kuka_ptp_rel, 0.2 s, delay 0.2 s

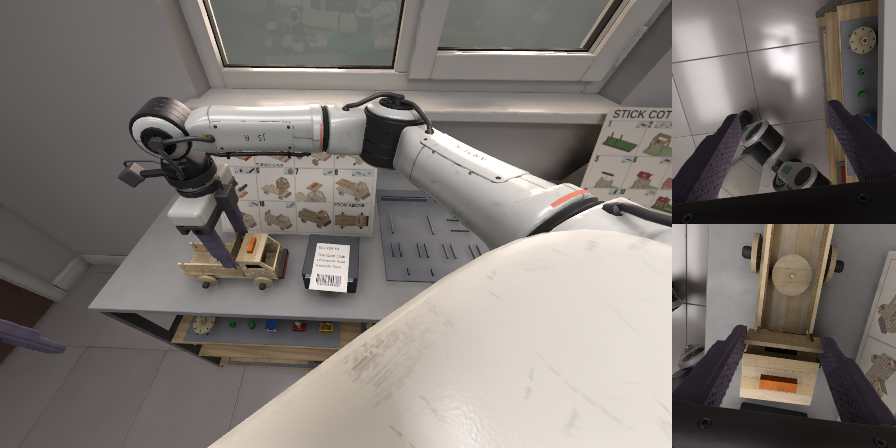R joints 86 11 -83 79 -95 95 12, 492 -16 102, 0 0 -100, 82 -57 0, 73. L joints 103 65 -95 120 -82 94 -70, 380 280 147, -1 1 -100, 82 -57 -1, 86. Torso joints 266. Base. Head -33 49. Camera 135 -43 497, 55 -36 -75, -55 -84 0

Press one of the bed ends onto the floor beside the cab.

R: PTP_REL {A1 -0.32, A2 0.08, A3 -0.21, A4 0.04, A5 -0.25, A6 -0.34, A7 -0.05}
R: GRIP(63.2)
